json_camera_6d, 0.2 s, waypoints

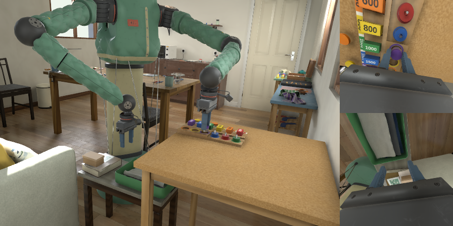R -220 151 1267, -5 96 28, -46 23 -86, 60. L 152 55 1060, -5 96 28, -46 23 -86, 29. Base. Camera 1151, 5 -96 -28
{"right": {"position": [-0.220, 0.151, 1.267], "rotation": [0.888, 0.169, -0.429, -0.458, 0.229, -0.859], "gripper": 0.060}, "left": {"position": [0.152, 0.055, 1.060], "rotation": [0.889, 0.173, -0.424, -0.455, 0.227, -0.861], "gripper": 0.029}, "base": [0.000, 0.000, 0.000]}

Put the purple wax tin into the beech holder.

{"right": {"position": [-0.220, 0.152, 1.267], "rotation": [0.888, 0.169, -0.429, -0.458, 0.229, -0.859], "gripper": 0.060}, "left": {"position": [0.152, 0.057, 1.060], "rotation": [0.889, 0.172, -0.425, -0.455, 0.225, -0.862], "gripper": 0.024}, "base": [0.000, 0.000, 0.000]}
